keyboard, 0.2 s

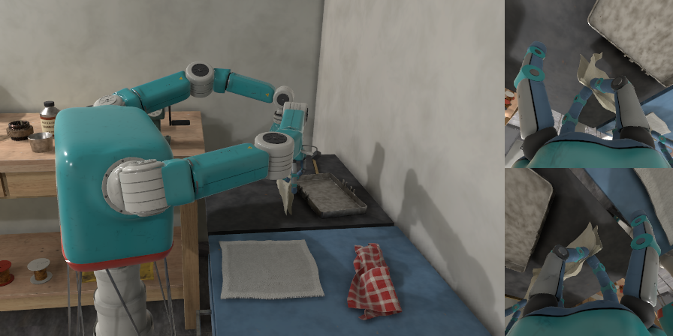R 133 562 1246, -1 100 -1, -100 -1 -8, 0, tips 0 -9 121, 75 0 122, 0 4 119, -76 0 121. L 114 563 1455, -1 100 -1, 100 1 8, 0, tips 0 12 120, 76 0 121, 0 -2 119, -85 0 118. Base. Camera 698, 1 39 92, 100 -3 0

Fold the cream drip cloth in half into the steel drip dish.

-
